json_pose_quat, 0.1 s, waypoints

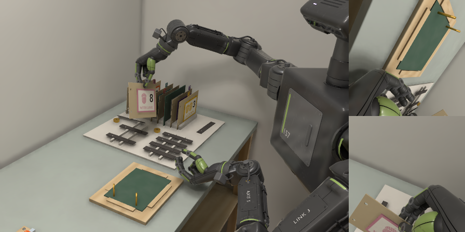R 437 -489 1068, 11 33 -94, 77 -63 -13, 0, tips 15 42 123, 23 54 125, 5 53 125, -10 42 56, -22 42 51. L 343 -194 944, 53 -80 30, -40 8 91, 18, tips 15 -30 125, 23 -63 126, 6 -63 125, -10 -40 66, -21 -39 59. Base. Camera 567 738 1528, -18 -89 -42, -98 17 7
{"right": {"position": [0.437, -0.489, 1.068], "rotation": [0.129, -0.894, -0.411, -0.122], "gripper": 0.000, "thumb": [0.015, 0.042, 0.123], "index": [0.023, 0.054, 0.125], "middle": [0.005, 0.053, 0.125], "ring": [-0.010, 0.042, 0.056], "little": [-0.022, 0.042, 0.051]}, "left": {"position": [0.343, -0.194, 0.944], "rotation": [0.731, 0.584, 0.086, 0.342], "gripper": 0.018, "thumb": [0.015, -0.030, 0.125], "index": [0.023, -0.063, 0.126], "middle": [0.006, -0.063, 0.125], "ring": [-0.010, -0.040, 0.066], "little": [-0.021, -0.039, 0.059]}, "base": [0.000, 0.000, 0.000]}

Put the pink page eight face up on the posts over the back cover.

{"right": {"position": [0.396, -0.451, 1.064], "rotation": [0.303, -0.852, -0.383, -0.190], "thumb": [0.017, 0.055, 0.118], "index": [0.023, 0.047, 0.123], "middle": [0.005, 0.046, 0.121], "little": [-0.021, 0.042, 0.051]}, "left": {"position": [0.333, -0.223, 0.945], "rotation": [0.755, 0.546, -0.099, 0.351], "middle": [0.006, -0.064, 0.126]}}
